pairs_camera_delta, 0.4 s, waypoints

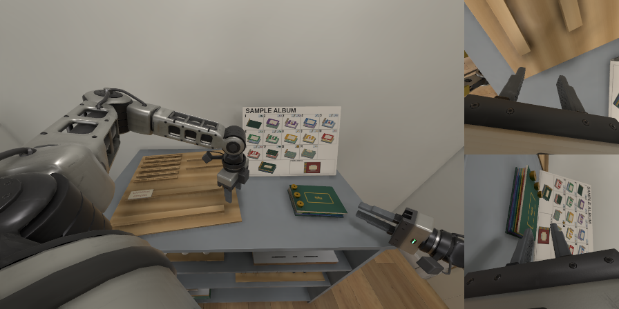R 392 170 464, -64 -28 71, -23 -82 -53, 30. L 6 128 527, 1 79 61, 51 -53 68, 54. Base. Camera 499, 0 -80 -60

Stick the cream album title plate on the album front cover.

R: position x=+12 y=+3 z=-11 rotation rx=+3.3 ry=-1.2 rz=+0.7 | L: position x=-163 y=-13 z=+10 rotation rx=-0.3 ry=-14.6 rz=-10.6
